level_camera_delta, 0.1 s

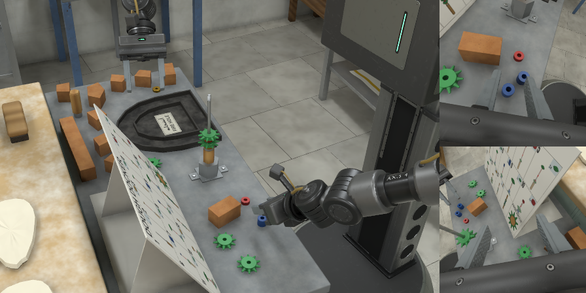R -162 738 1152, 11 64 -76, -99 0 -14, 66. L 118 922 944, -44 64 63, 82 0 57, 34. Base. Camera 985, 1 62 78, 100 -2 0

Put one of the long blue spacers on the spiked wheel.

R500500500 L501501498500501500500
